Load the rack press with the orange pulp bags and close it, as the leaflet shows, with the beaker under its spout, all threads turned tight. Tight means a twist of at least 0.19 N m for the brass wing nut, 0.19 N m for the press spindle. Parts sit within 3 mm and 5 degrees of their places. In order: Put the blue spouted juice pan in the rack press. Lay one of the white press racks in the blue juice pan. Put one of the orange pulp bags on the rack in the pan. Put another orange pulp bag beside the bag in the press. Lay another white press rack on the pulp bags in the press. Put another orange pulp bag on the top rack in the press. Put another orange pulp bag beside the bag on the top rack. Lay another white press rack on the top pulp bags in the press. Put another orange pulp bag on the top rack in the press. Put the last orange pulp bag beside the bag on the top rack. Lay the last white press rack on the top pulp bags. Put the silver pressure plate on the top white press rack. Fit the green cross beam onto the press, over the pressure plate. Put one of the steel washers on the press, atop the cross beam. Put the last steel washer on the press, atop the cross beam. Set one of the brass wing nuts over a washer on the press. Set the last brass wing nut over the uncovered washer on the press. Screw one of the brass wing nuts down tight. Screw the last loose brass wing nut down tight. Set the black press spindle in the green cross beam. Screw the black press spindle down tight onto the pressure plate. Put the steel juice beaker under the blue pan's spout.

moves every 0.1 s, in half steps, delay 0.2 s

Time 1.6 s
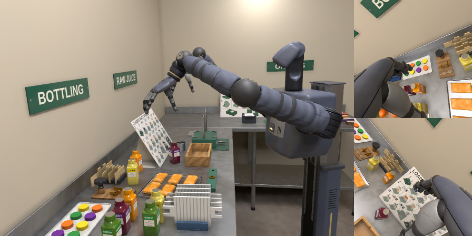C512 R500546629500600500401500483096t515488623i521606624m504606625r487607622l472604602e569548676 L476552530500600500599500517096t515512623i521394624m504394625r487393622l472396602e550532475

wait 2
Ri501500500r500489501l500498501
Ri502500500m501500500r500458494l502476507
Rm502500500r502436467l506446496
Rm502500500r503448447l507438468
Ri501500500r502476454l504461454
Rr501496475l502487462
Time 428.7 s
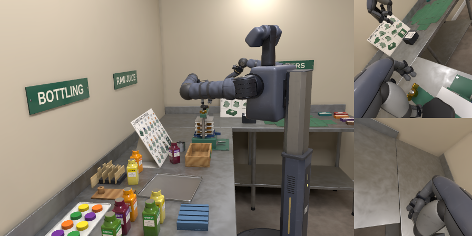C512 R593564783500600500424500565000t521544581i517548625m506544574r490540566l478538559e685530735 L545580727509599510435513425054t511484624i523415625m506414625r490460566l478461559e508547629

L511502449t506507501
L493502448t504509501e471498458
L474502456t501511500e472498454
L460504467t498512500
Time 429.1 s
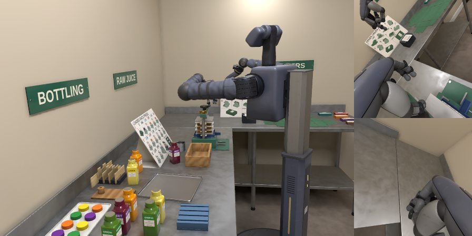C512 R594564782500600500424500565000t521544581i517548625m506544574r490540566l478538559e685530735 L550580719509599510436514425053t519482624i523415625m506414625r490460566l478461559e505547624

L451504483t495511500
L448502501t493509500
L454502521t492504499
L468502536t492500499
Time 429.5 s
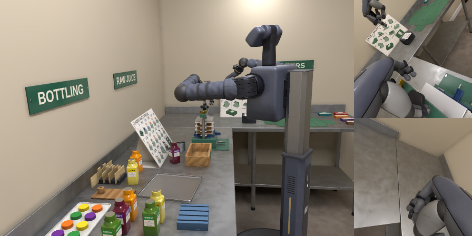C512 R593564782500600500424500565000t521544581i517548625m506544574r490540566l478538559e685530735 L541580713509599510436514424067t521496625i523415625m506414625r490460566l478461559e500548616

L487502544t494498499
L505500545t497496500
L523500542t499495500
L536498534t501494501
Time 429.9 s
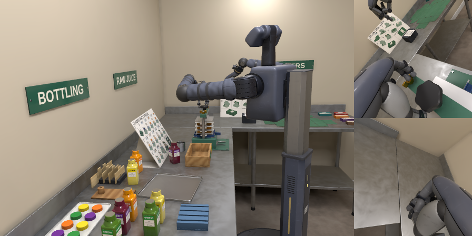C512 R593564782500600500424500565000t521544581i517548625m506544574r490540566l478538559e685530736 L537581722509599510436513424068t511498624i523415625m506414625r490460566l478461559e505548623

L547498518t504493501e513490519
L555500498t506493501
L551500476t510495501
L539500455t512500501
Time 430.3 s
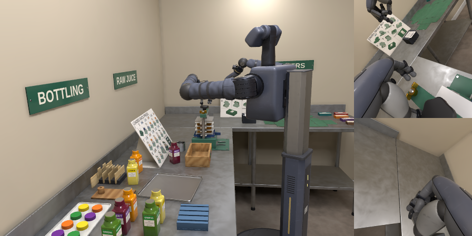C512 R593564783500600500424500565000t521544581i517548625m506544574r490540566l478538559e685530736 L545581727509599510435514425060t506489624i523415625m506414625r490460566l478461559e508547628

L513502445t511505501
L490504445t507508501
L470504453t503510500
L458504466t499511500
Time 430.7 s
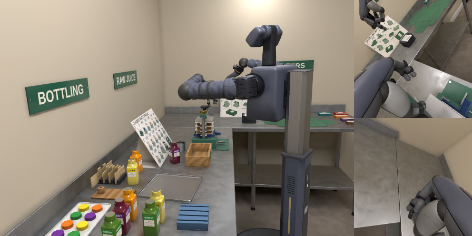C512 R594564782500600500424500565000t521544581i517548625m506544574r490540566l478538559e685530735 L550581719509599510435514425054t519484624i523415625m506414625r490460566l478461559e505547624

L453504484t495510500
L449502501e495500490
L454500520t493504499e504496507
L467502534t491500499e513496525
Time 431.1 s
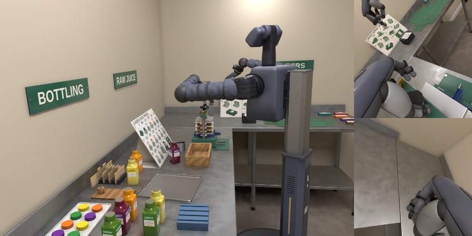C512 R593564782500600500424500565000t521544581i517548625m506544574r490540566l478538559e685530735 L542581713509599510436514424065t523495625i523415625m506414625r490460566l478461559e501548617

L487502544t492497499
L504500547t494495500
L523500542t497494500
L538500534t500493500
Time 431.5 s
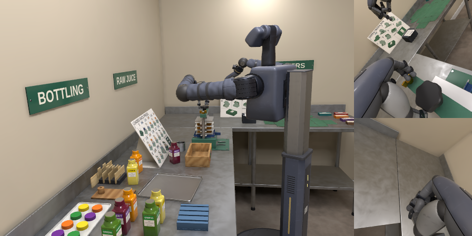C512 R593564782500600500424500565000t521544581i517548625m506544574r490540566l478538559e685530736 L537582722509599510436514424068t512498624i523415625m506414625r490460566l478461559e505548623

R502500499 L549500517t503492501
L553498497t506493501
R501498498 L547498475t509495501
L536500457t510500501e478494470
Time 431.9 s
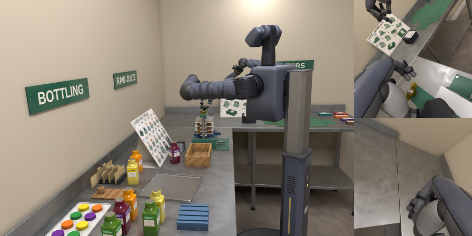C512 R593564782500600500424500565000t521544581i517548625m506544574r490540566l478538559e685530735 L545582727509599510435513425059t507488623i523415625m506414625r490460566l478461559e508547629

L515502444t510505501
L495504440t510510501
L473504450t506512501
L457502464t501513500
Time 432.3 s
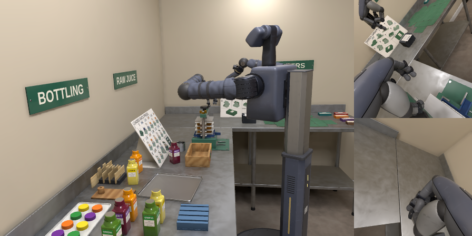C512 R594564782500600500424500565000t521544581i517548625m506544574r490540566l478538559e685530735 L550581719509599510435513425052t517482624i523415625m506414625r490460566l478461559e505546624

L451500483t498510500
L449500501t495507500
L462502507t494503500
L484500505t494500500
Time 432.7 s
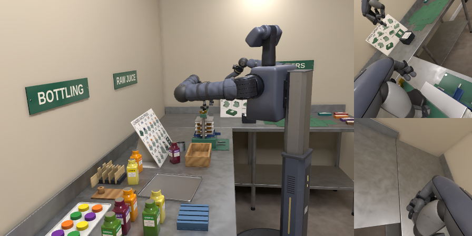C512 R593564782500600500424500565000t521544581i517548625m506544574r490540566l478538559e684530736 L540581713509599510436514424067t521496625i523415625m506414625r490460566l478461559e500548616

L498500499t497496500
Lt498495500
L499500498
Lt500496500
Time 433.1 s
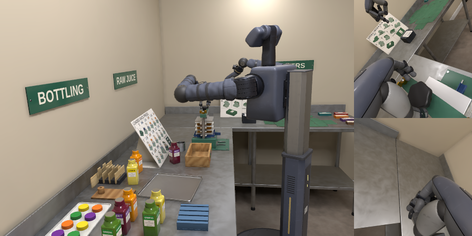C512 R593564782500600500424500565000t521544581i517548625m506544574r490540566l478538559e684530736 L538582714509599510436514424066t515495625i523415625m506414625r490460566l478461559e500548616

L500502500498500501500t500496500
L496506499486500510500t500496500
L493510496480492517500t500496500
L495508496484462512500t500498500e498456501
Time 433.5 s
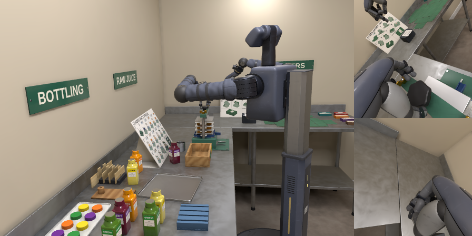C512 R593564782500600500424500565000t521544581i517548625m506544574r490540566l478538559e685530736 L537582714506600506436509424063t515492624i523415625m506414625r490460566l478461559e501547618

L497504497493434504500t500501500
L497498497499420502500
L499498496502418501500
L502498499502418501500
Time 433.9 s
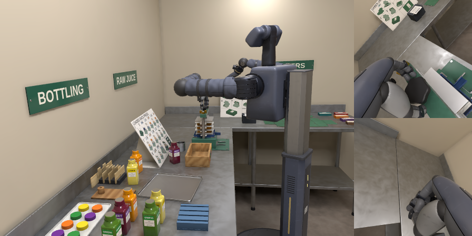C512 R593564782500600500424500565000t521544581i517548625m506544574r490540566l478538559e685530736 L536584713500600499464499407061t515491624i523415625m506414625r490460566l478461559e500540617

L502500501501424498500t500495500i500505500m500505500
L501500502501454498500
L500500500500484500500i500505500m500505500
Lt500501500i500505500m501505500
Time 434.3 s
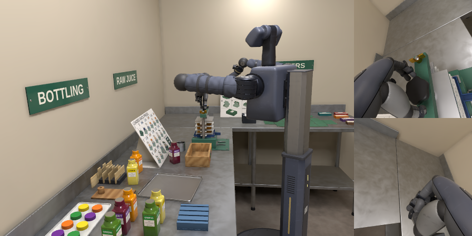C512 R593564782500600500424500565000t521544581i517548625m506544574r490540566l478538559e685530736 L537583713500600500520500402056t515488625i523418625m506418625r490460566l478461559e501533618

Li500505500m501505500
Li501500500m500505500
Lt500499500i500501500m500501500
Lt500493500i500503500m500502499r500500499
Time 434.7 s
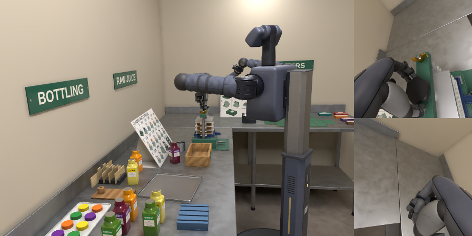C512 R593564782500600500424500565000t521544581i517548625m506544574r490540566l478538559e685530736 L536583713500600500521500402053t515489625i524421625m507422626r490460566l478461559e501532618

Lt501487499i499506500m500505499r500500497l501500497
Lt501485498i499507499m500507498
Lt501487498r500500497
Lt501486498i499510499m500509498r500500497l501499498
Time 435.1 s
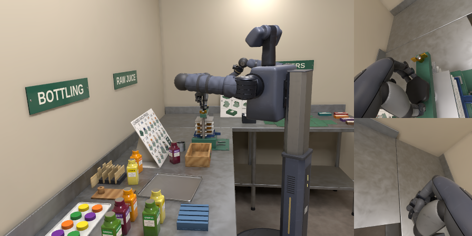C512 R593564782500600500424500565000t521544581i517548625m506544574r490540566l478538559e685530736 L536583713500600500521500402049t515486625i524421626m506423625r490460564l479461558e501532618

Ll501499498
Li499509499r500500497l500500498
Lr500500497l500500498
hold
Lr500499497l500499498
hold
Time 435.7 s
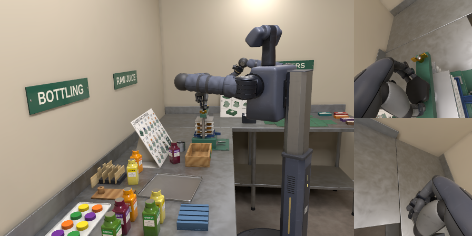C512 R593564782500600500424500565000t521544581i517548625m506544574r490540566l478538559e685530736 L536583713500600500521500402048t515486624i524422625m506423625r490459558l478459553e501533618

hold
L501498496t501485498r500499499l500499499
hold
hold
Lr500499499l500500499
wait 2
L501498498500508500500
L501498498500522500500
L501498498500534500500e493502488
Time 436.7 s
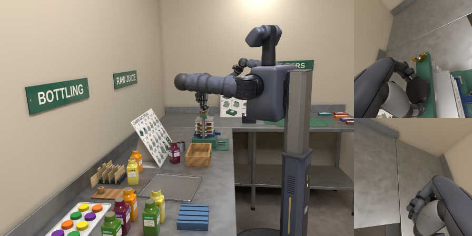C512 R593564782500600500424500565000t521544581i517548625m506544574r490540566l478538559e685530736 L536583713500600500520500402048t515486624i524422625m506423625r490458556l478458551e501533618

L502498499500538500500
L502498499500538500500
L503498497500538500500t497486498r499499500
L503498497501538498500
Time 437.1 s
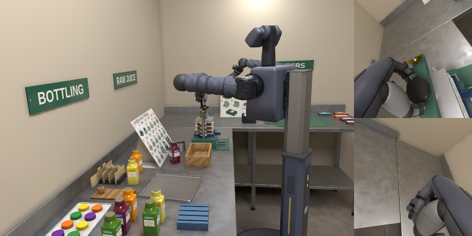C512 R593564782500600500424500565000t521544581i517548625m506544574r490540566l478538559e684530736 L536583713500600500497500400048t518486624i523421625m506424625r490458556l478458551e500534616

L505498497501538498500
L505498497500530500500t495487498
L507498496500516500500
hold
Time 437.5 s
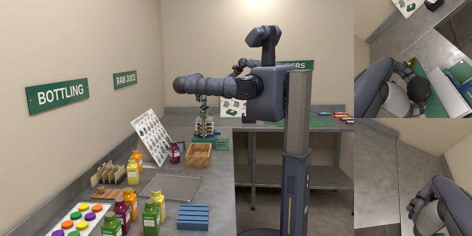C512 R593564782500600500424500565000t521544581i517548625m506544574r490540566l478538559e684530736 L536583713500600500472500404047t518485624i523421625m506425625r490457556l478458551e499537616

hold
Lt496491499i501507499m500504499
Lt499497500i500502500m500501500
Lt500501500i500499500m500499500
Lt500502500i500498500m501498500
Lt501503500i500497500m501497500
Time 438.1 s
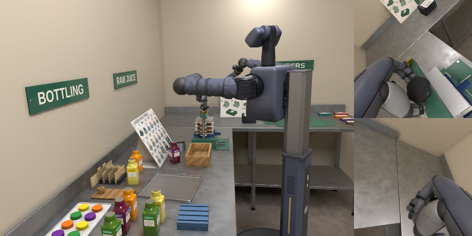C512 R593564782500600500424500565000t521544581i517548625m506544574r490540566l478538559e684530736 L536583713500600500469500405048t517485624i523420625m505425625r490457556l478458551e499538616

Lt501504500i500496500m500496500
Lt499505500i500495500m500492500r500500503l500501501
Li500498500m501492499r500502506l501502505
Lt498502500i501499500m501495500r500501504l501502504
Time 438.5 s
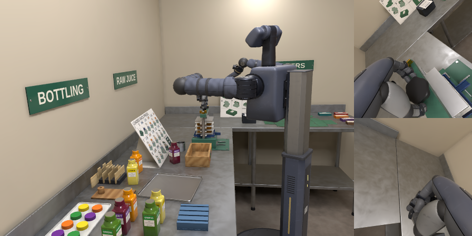C512 R593564782500600500424500565000t521544581i517548625m506544574r490540566l478538559e685530736 L537583713500600500468500405055t517489624i523417626m506420626r489457556l478458551e500538616

Lm501500500r500502506l501502504
L500492500t499501500i501499500m500501500l501501504
L500466500i500499500r500502503
L493442496499498502500t500505500i500495500m500495500r500500502l500499503e500460494
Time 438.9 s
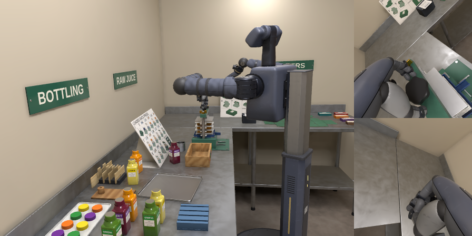C512 R593564782500600500424500565000t521544581i517548625m506544574r490540566l478538559e685530736 L537583713500600500468500405063t516492624i524414626m506413625r490458561l478461555e500538616

L466438481502492507500t500507500i500493500m500492500r500500502l500500501
L439454467504486514500l500500501
L421486457504482516500
L416518453504480516500
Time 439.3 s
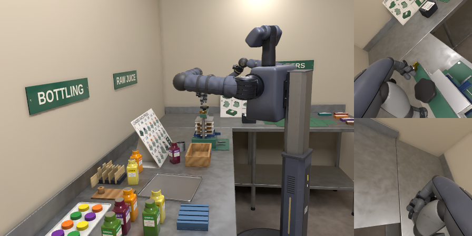C512 R593564782500600500424500565000t521544581i517548625m506544574r490540566l478538559e684530736 L532572711497600501472500404074t515497625i524409626m506409625r490460566l478461559e498530611

L424548456503480518500
L436566457501480517500
L448578459501482517500e486522456
L455584461501482517500e490528465
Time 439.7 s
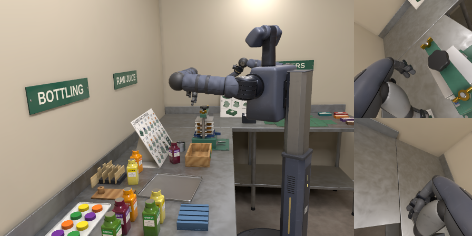C512 R593564782500600500424500565000t521544581i517548625m506544574r490540566l478538559e684530736 L515578701484599502486500401078t515500624i524407626m506407625r490460566l478461559e493532599

L465590464501482517500e494534479
L471594466499480516500
L480598471499482516500
L489600476499482518500
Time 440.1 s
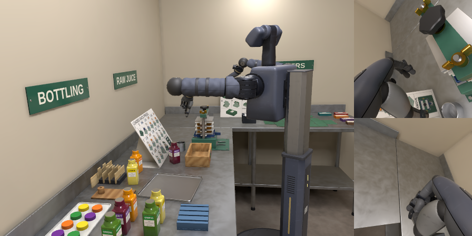C512 R593564782500600500424500565000t521544581i517548625m506544574r490540566l478538559e685530736 L505596693472596500500500400078t515500624i524407626m506407625r490460566l478461559e492539593

L500602481499482518500
L505592485499484516500e511556520
L503554490500490508500e508530515
L501518498
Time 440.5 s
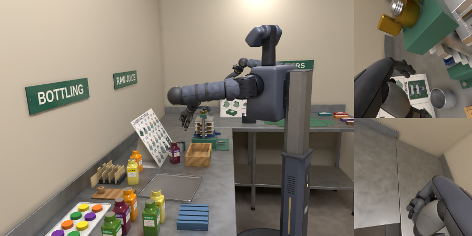C512 R593564782500600500424500565000t521544581i517548625m506544574r490540566l478538559e685530736 L503615688462592495512499401078t515500624i524407626m506407625r490460566l478461559e493550595

L500500500
hold
L496504499
L486528498499500502500
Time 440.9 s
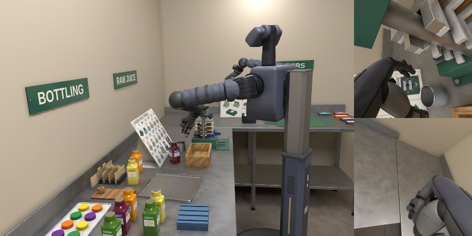C512 R593564782500600500424500565000t521544581i517548625m506544574r490540566l478538559e685530736 L503622687459591493517500401078t515500624i524407626m506407625r490460566l478461559e494553596

L476550497
L474558496
L474554496
L478544495e504516501
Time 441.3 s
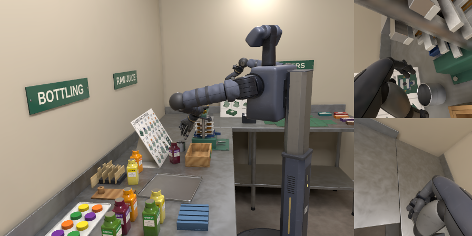C512 R593564782500600500424500565000t521544581i517548625m506544574r490540566l478538559e685530736 L499629687458590492517500401078t515500624i524407626m506407625r490460566l478461559e494558596

L485532495
L492516498
hold
hold
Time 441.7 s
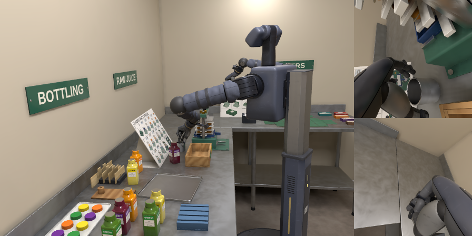C512 R593564782500600500424500565000t521544581i517548625m506544574r490540566l478538559e685530736 L495638686458590492517500401078t515500624i524407626m506407625r490460566l478461559e495561595

Lt500495500i500504500m500505500
hold
Li500504500m500505500
L500500500t500495500i500504500m500505500
Li500504500m500505500
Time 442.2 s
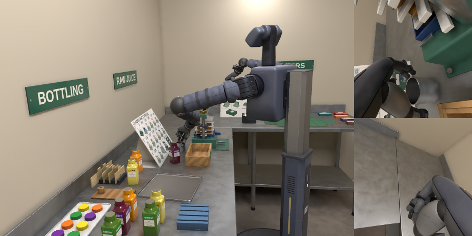C512 R593564782500600500424500565000t521544581i517548625m506544574r490540566l478538559e685530736 L495638686458590493517500401070t515496624i524410626m506411625r490460566l478461559e495561595

Lt500496500i500504500m500505500
Lt499496500i500504500m500505500
Lt499496500i500505500m500505500
Lt500496500i500505500m500505500
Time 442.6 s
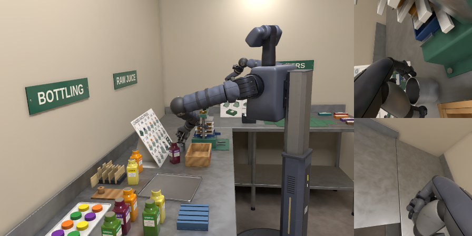C512 R593564782500600500424500565000t521544581i517548625m506544574r490540566l478538559e685530736 L495638686458590493517500401061t516491624i524415626m506416625r490460566l478461559e495561595

Lt500496500i500505500m500505500
Lt500496500i500505500m500505500
Lt500501500i500505500m500499500
Lt500496500i500501500m500501500
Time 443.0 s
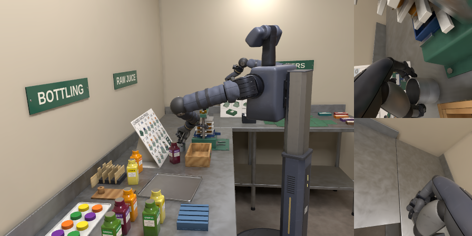C512 R593564782500600500424500565000t521544581i517548625m506544574r490540566l478538559e685530736 L495638686458590493517500401052t515488624i524420626m506421625r490460566l478461559e495561595

Lt501489499i499503499m500504499r500500498l501499498
Lt501481498i499506499m500508498r500500497
Li499508499m500509498l501499497
Lt501482497i499510499m500510498r500500497
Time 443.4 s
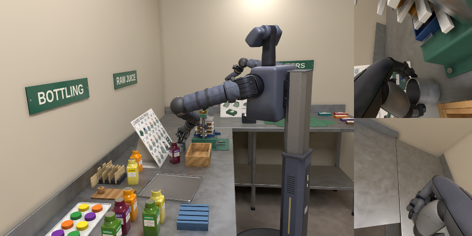C512 R593564782500600500424500565000t521544581i517548625m506544574r490540566l478538559e685530736 L495638686458590493517500401050t515487624i524421625m506422625r490460565l479461558e495561595

Lr500500497l500500498
Ll500500498
Lr500500497l500500498
hold
Lr500499497l500499498
hold
L500496500
L500484500r500499498l500499498
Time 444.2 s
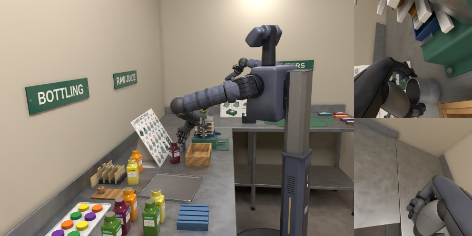C512 R593564782500600500424500565000t521544581i517548625m506544574r490540566l478538559e685530736 L495638686458590493517500401049t515486624i524422625m506423625r490459558l478459553e495561595

L500466500
L503438497500502500500
L505416489
L511404478500504500500r500499499e484440470
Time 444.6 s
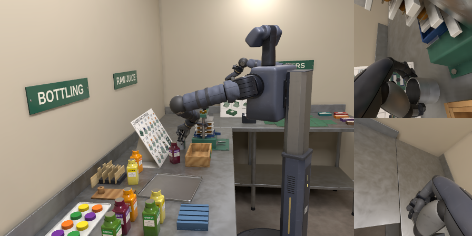C512 R593564782500600500424500565000t521544581i517548625m506544574r490540566l478538559e685530736 L495631686458590493516500401049t515486624i524422625m506423625r490458557l478458551e494557594

L519402466500506500500
L530408455498508499500
L541416448498508499500
L554426445500506500500
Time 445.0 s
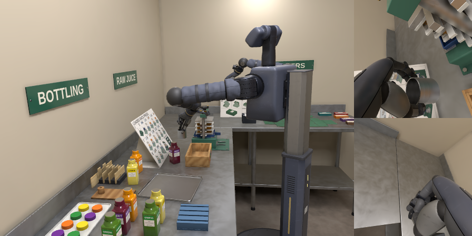C512 R593564782500600500424500565000t521544581i517548625m506544574r490540566l478538559e685530736 L500611679458590495512500401049t515486624i524422625m506423625r490457556l478458551e491546586

Re500500500 L568432450500506500500e498462472
L577440459498508499500e500464492
Re500498500 L585444467498506499500e501466511
L592448478498506499500e503468537
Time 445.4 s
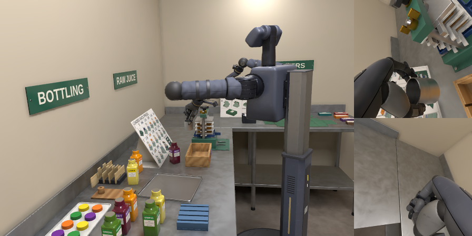C512 R593564782500600500424500565000t521544581i517548625m506544574r490540566l478538559e684530736 L511597669457590497507500400049t515486624i524422625m506423625r490457556l478458551e490540580

L595452489498506499500e505466558
L599460499498508499500e510472576
L602464508500508500500e518472593
L603474519500508500500e529476609
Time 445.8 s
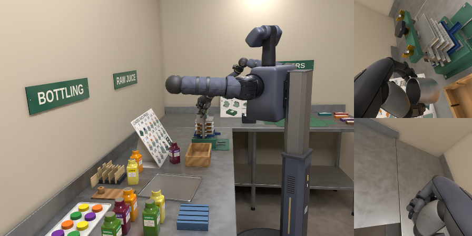C512 R593564782500600500424500565000t521544581i517548625m506544574r490540566l478538559e685530735 L530587665457590499502500400049t515486624i524422625m506423625r490457556l478458551e491533586

L599484530498506499500e540482617
L596498542499506498500e549492615
L591512551501508498500
L581532558500508500500
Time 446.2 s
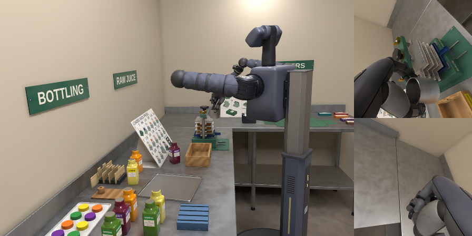C512 R593564782500600500424500565000t521544581i517548625m506544574r490540566l478538559e685530735 L555582671457590501496499400049t515486624i524422625m506423625r490457556l478458551e500527615

L565550562500506500500
L548566563501508498500
L534578560502508499500e537548545
Re500498500 L527586556502508501500e531568535
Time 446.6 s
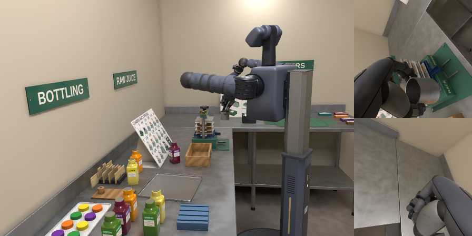C512 R593564782500600500424500565000t521544581i517548625m506544574r490540566l478538559e685530735 L569592685458591503491499400049t515486624i524422625m506423625r490457556l478458551e511534633

L524590553502508501500e524606518
L518592551501506498500e524628503
L513596548501506498500e526632489
L513596548502508501500e533628481
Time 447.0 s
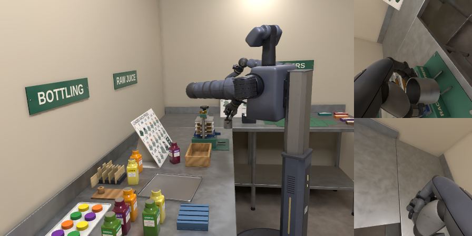C512 R593564782500600500424500565000t521544581i517548625m506544574r490540566l478538559e685530735 L575611697458591505486499401049t515486624i524422625m506423625r490457556l478458551e518554638

L510588543502506501500e538612478
L505554525502504501500e524566484
hold
hold
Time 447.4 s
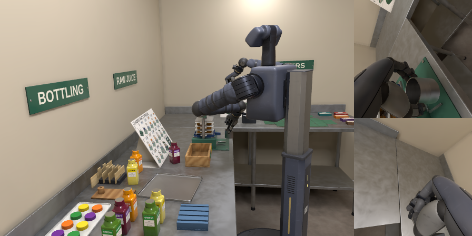C512 R593564782500600500424500565000t521544581i517548625m506544574r490540566l478538559e685530735 L578627705458591506483499401049t515486624i524422625m506423625r490457556l478458551e524573635

hold
hold
L498502499
hold
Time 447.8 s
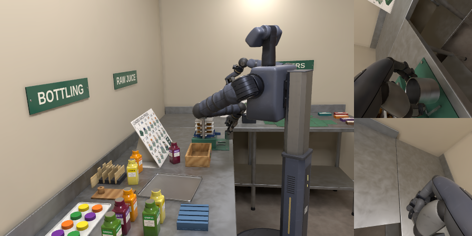C512 R593564782500600500424500565000t521544581i517548625m506544574r490540566l478538559e685530735 L577628705458591508482500402049t515486624i524422625m506423625r490457556l478458551e525576634

L498500501
hold
L498500499
hold
